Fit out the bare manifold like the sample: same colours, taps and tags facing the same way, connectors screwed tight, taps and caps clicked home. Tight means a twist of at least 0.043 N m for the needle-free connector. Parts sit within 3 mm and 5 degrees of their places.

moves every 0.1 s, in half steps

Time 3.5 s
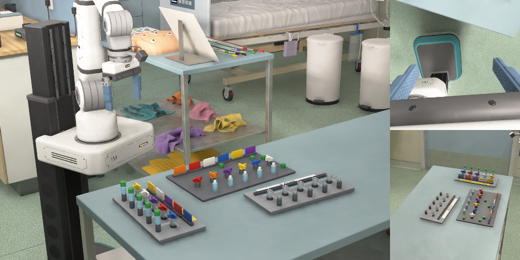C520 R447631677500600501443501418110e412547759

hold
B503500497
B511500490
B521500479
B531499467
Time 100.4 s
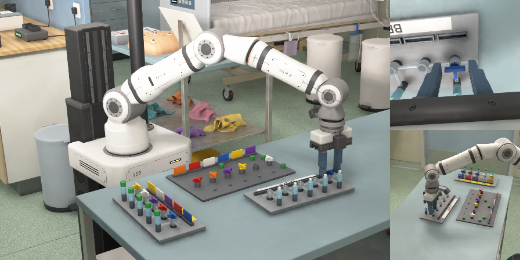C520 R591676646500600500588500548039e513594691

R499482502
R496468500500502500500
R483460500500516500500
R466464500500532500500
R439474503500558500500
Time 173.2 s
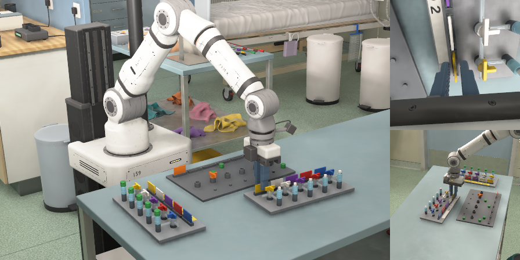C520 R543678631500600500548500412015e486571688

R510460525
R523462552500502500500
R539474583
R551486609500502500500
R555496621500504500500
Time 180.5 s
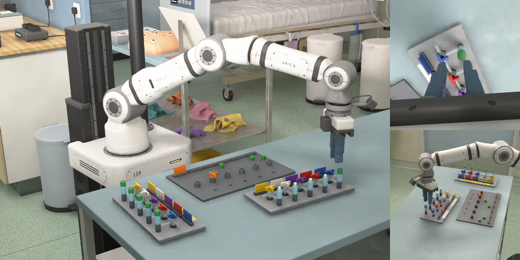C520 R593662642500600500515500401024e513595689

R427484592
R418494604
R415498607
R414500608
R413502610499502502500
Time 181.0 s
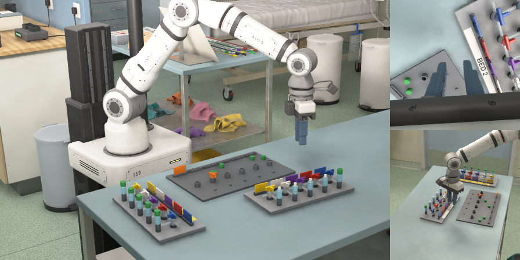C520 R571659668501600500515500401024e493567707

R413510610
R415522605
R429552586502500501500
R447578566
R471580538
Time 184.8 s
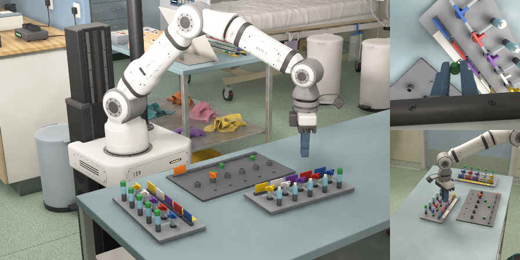C520 R576664648499600501492501400014e501578695

R556510397498514499500
R541516426498510499500
R525520458498506499500
R510512485
R504504495
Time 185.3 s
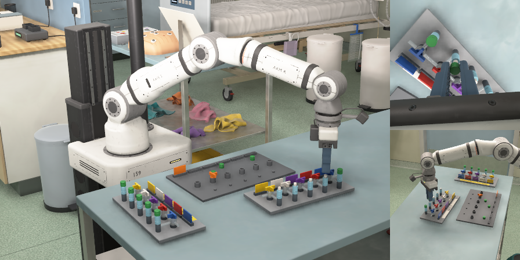C520 R586667632499600500484500401014e510595684

hold
hold
R497506501
R497514501
R497520501
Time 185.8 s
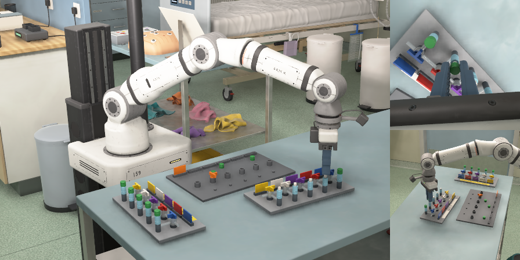C520 R586669631500600500484500401014e510596684

R500520500
R500518500
R500516500
R500522500
R500524500
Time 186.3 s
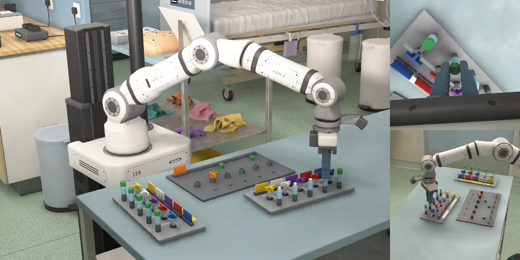C520 R586671631500600499484500401015e510596684

R500524500
hold
hold
hold
R500508500
R500500500502500501510
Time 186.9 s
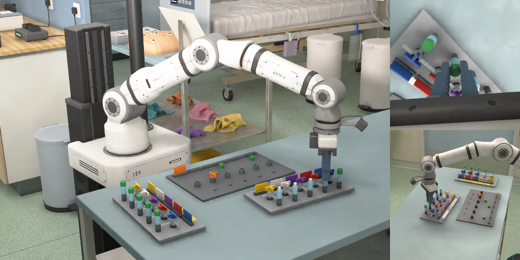C520 R586672631500600500484500401014e510596684

hold
hold
hold
R499496502
R500484500
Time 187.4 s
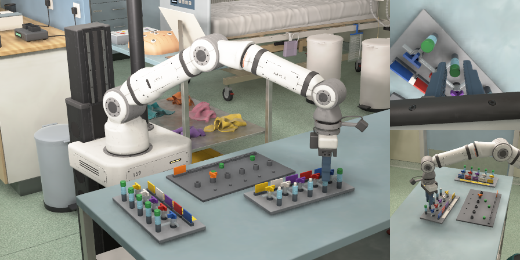C520 R586672631500600500484500401024e510596684

R500474500
R500474500
R500480500
R500488500
hold
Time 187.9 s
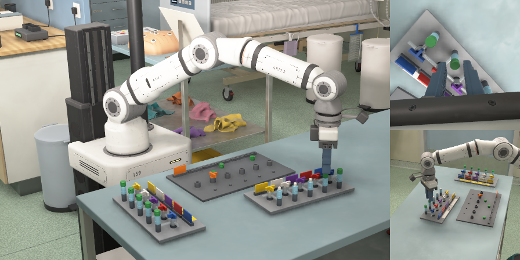C520 R586667631500600500484500401024e510595684

hold
R500500500500500500476
hold
hold
hold
hold
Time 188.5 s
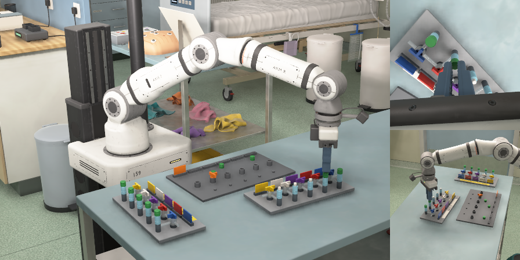C520 R586667631500600500484500401003e510595684

hold
hold
R497504501
R497508501
R500512500
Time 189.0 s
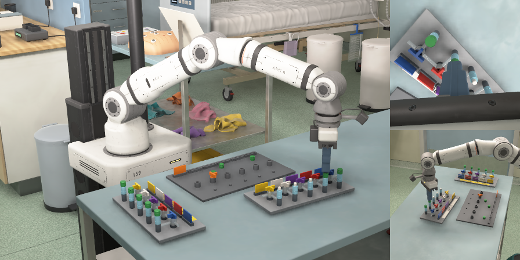C520 R585668631500600500484500401000e510595684

R500514500
R500514500
R500520500
R500522500
R500524500
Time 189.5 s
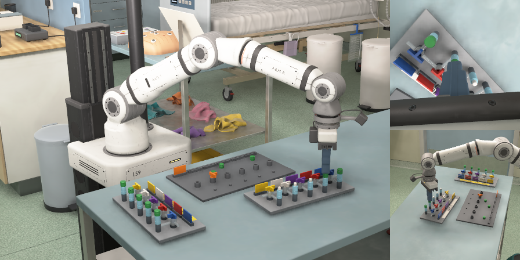C520 R585668631501600500484500401000e510595684

hold
hold
R500528500
R500530500
R500532500
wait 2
R502506501
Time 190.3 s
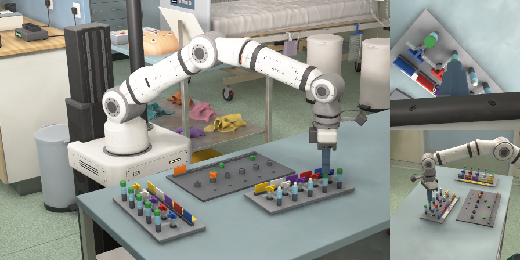C520 R585669631501600500484500401000e510595684

R499484504501500503524
R489464517500502500500
R472454539498506499500
R453466568500510500500
R440484591500512500500
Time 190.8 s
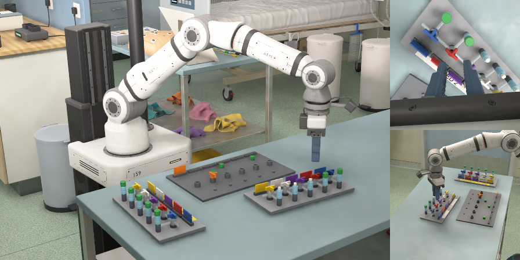C520 R578661642500600500479500402024e504584690

R432492600500512500500
R429496603500512500500
R431500604502514501500
R431502602502514501500
R429502602502512501500
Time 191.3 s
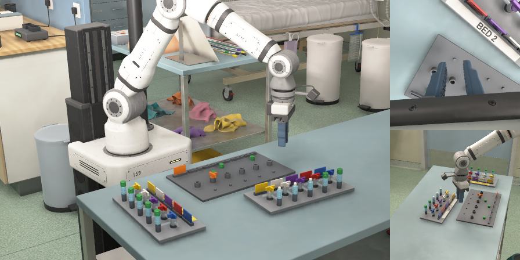C520 R559661669500600499467500406024e487563707

R429504602502512501500
R432514600502514501500
R437532594502512501500
R451556573502510501500
R466572551
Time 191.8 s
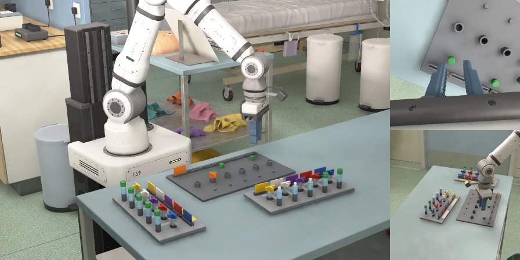C520 R543670692500600500457500410024e474554719

R482566525502504501500
R492546510
R499524502500500500500
hold
hold
hold
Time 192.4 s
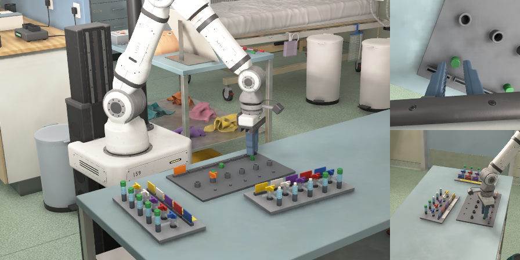C520 R542678694500600500456500410024e478556718

R500508500
R500518500
R500524500
R500522500
R500514500
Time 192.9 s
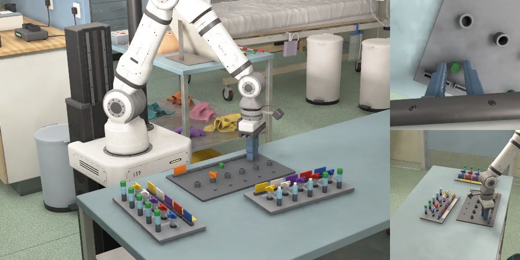C520 R542683694500600500456500410024e481557717

R500508500
hold
hold
R500498500500500500476
hold
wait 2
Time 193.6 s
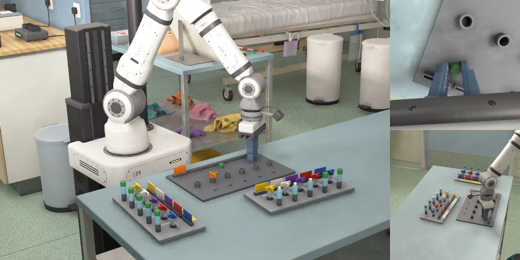C520 R542684694500600500456500410015e481558717

hold
hold
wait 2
R500488500
R501472498
R504440491
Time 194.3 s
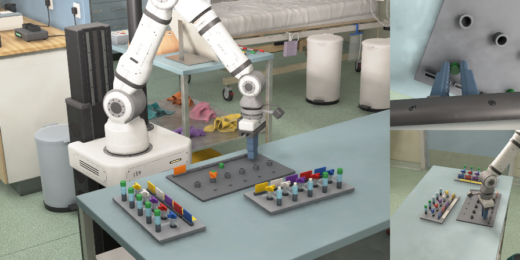C520 R542681694500600500456500410014e479557718

R511416476500502500500
R526418443500506500500
R542440413499508502500
R553470389499510502500
R556490380500512500500
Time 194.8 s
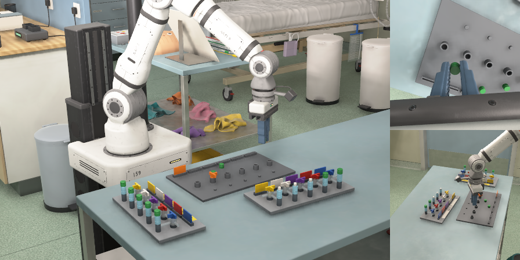C520 R550664677499600500452500412014e479557713

R556498376498512499500
R556502374498512499500
R558502376498512499500
R558502376498512499500
R557506378498512499500
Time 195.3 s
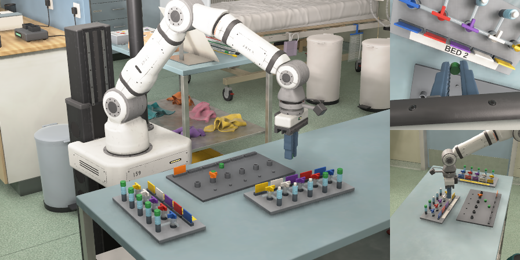C520 R566663644499600500442500418014e494573694

R551512387498510499500
R538518418498506499500
R523520451499504497500
R512512481
R502506494
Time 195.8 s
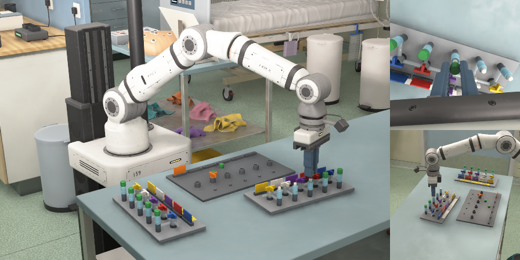C520 R575667625500600500438500422014e503589682

hold
hold
R500506500
R499512502
R499516502
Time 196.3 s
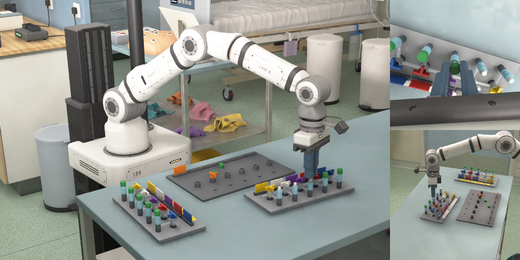C520 R575669625500600500438500422014e503589682

R499516502
R500516500
R500514500
R500514500
R500518500
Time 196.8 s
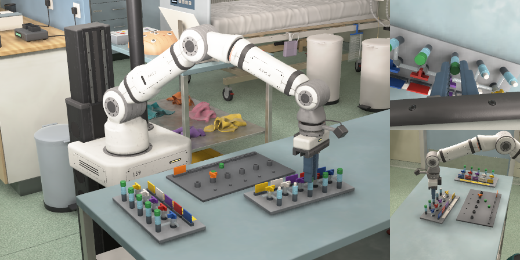C520 R575671625501600500438500422014e504590682

hold
hold
hold
R500508500
R500500500501500503510
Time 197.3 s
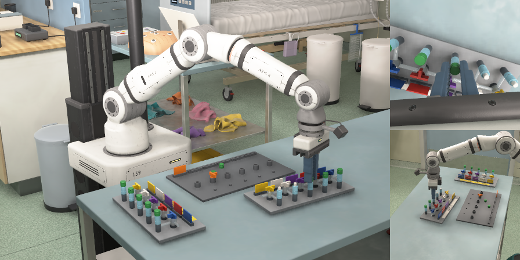C520 R575671625501600500438500422014e504590682

R500498500
hold
hold
hold
hold
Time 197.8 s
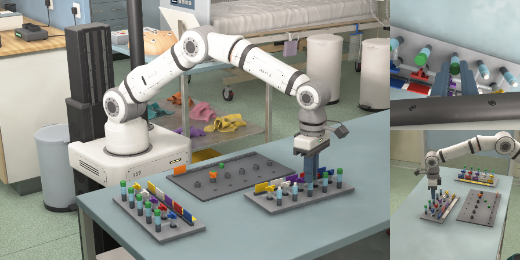C520 R575671625500600500438500422017e504590682

hold
hold
hold
R500490500
R500482500
R499480502
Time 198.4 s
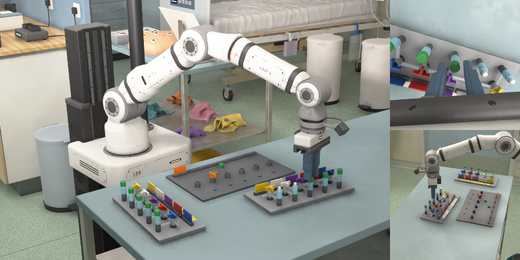C520 R575669625500600500438500422024e504590682

R499484502
R500490500
hold
hold
R500498500500500500476
hold
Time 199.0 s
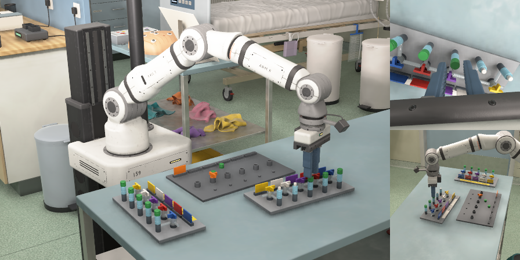C520 R575667625500600500438500422024e503589682

hold
hold
hold
hold
R500502500
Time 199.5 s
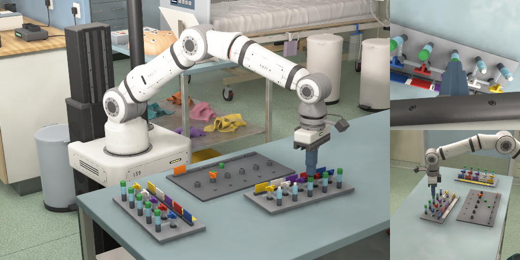C520 R575667625500600500438500422000e503589682

R500506500
R500510500
R497514501
R497516501
R500522500
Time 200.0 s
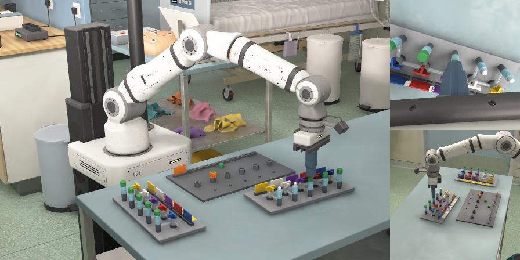C520 R575668625500600500438500422000e503589682

R500528500
R500530500
R499532502
hold
hold
R499512502
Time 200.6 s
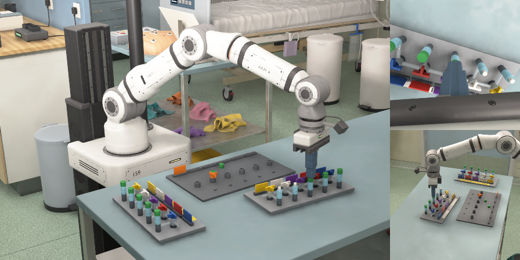C520 R575669625501600499438500422000e503589682

R497492503503500503524
R483474517502502501500
R465462536
R441468559498504499500
R424484576500508500500
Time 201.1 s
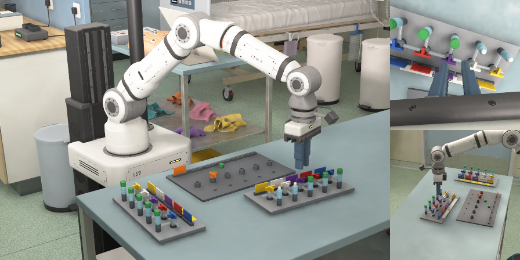C520 R568663632500600500436500423023e497579688

R412494586502508501500
R409496587502508501500
R411500588500508500500
R413500589500508500500
R410500590502506501500
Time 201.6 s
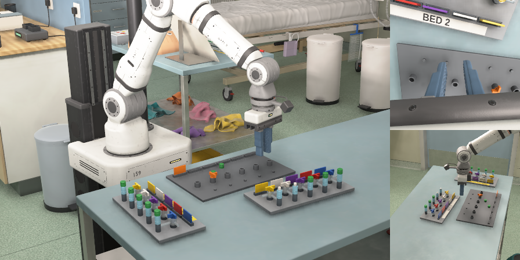C520 R544662655501600499430500428024e478559705

R411502588502506501500
R412512584501508503500
R417526582501508503500
R433550569502506501500
R449566549502504501500
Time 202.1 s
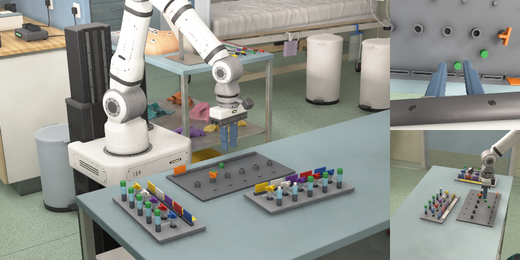C520 R521668676500600500426500433024e462551718

R473562526
R489544511
R497522503500500500500
hold
hold
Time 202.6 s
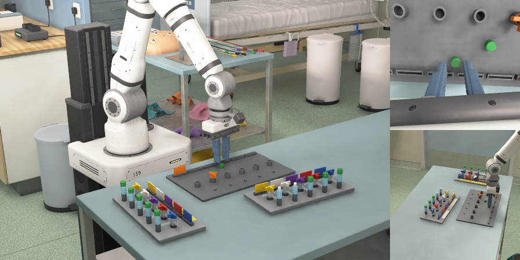C520 R517678680500600500425500433024e464552716

hold
R501510498
R500518500
R500524500
R500522500
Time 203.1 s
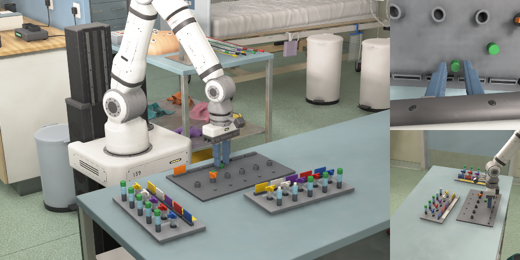C520 R518682680500600500425500433024e467553715

R500516500
hold
hold
R500500500500500500476
hold
hold
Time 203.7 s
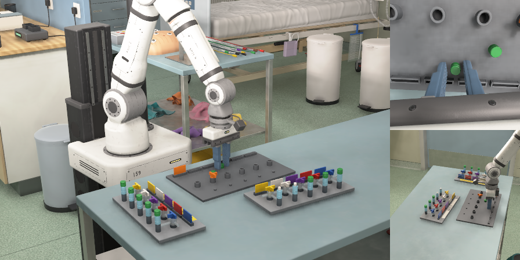C520 R518684680500600500425500433020e468553714

hold
hold
hold
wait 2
R500488500
R501472498
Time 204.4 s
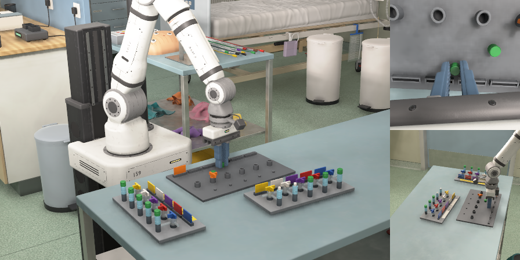C520 R518682680500600500425500433014e468553714

R505440491
R517416479
R536420451500498500500
R557440423500496500500
R574468402500496500500
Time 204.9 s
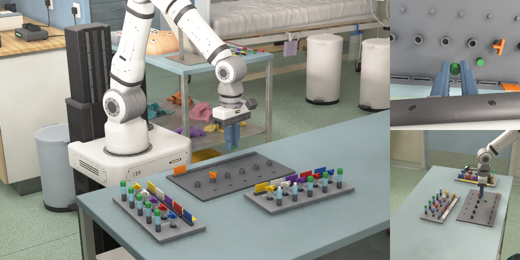C520 R527664667500600500427500432014e464552715

R579490393500496500500
R581500389500494500500
R581502388498494499500
R582502390498496499500
R582502390498496499500
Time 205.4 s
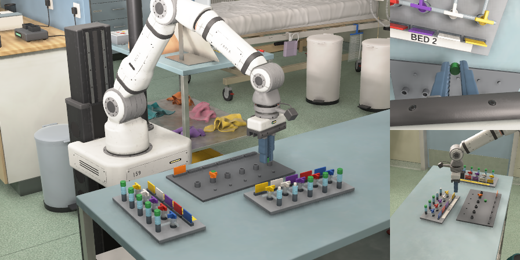C520 R549663638500600501430500429014e483565696

R580506391498494499500
R574512400
R553518428498496499500
R532520456
R513512482
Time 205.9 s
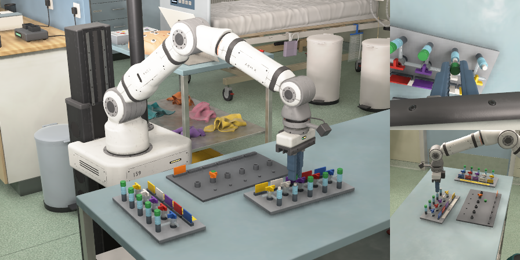C520 R564667619500600500432500426014e497584681

hold
hold
hold
R500506500
R500514500
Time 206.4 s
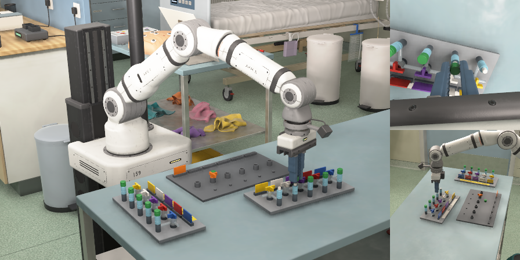C520 R564668619500600500432500426014e497585680

R499518502
R499516502
R500516500
R502518501
R500514500
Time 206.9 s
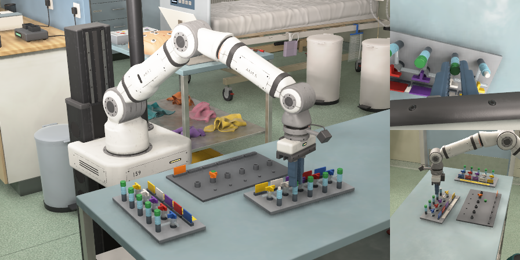C520 R564671619500600500432500426014e498586680

R502516501
hold
hold
R500508500
R502500501502500501510
hold
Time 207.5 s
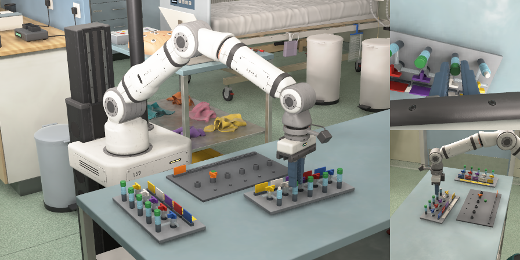C520 R564671619500600500432500426021e498586680

hold
hold
R498496499
R498488499
R500480500
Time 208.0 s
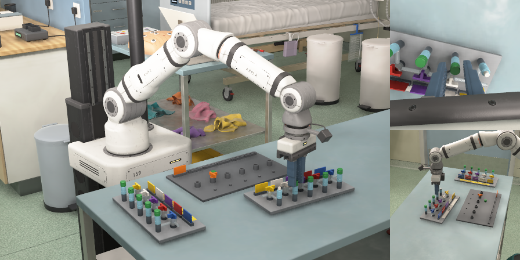C520 R564670619500600500432500426024e498586680

R500480500
R500486500
R500490500
hold
hold
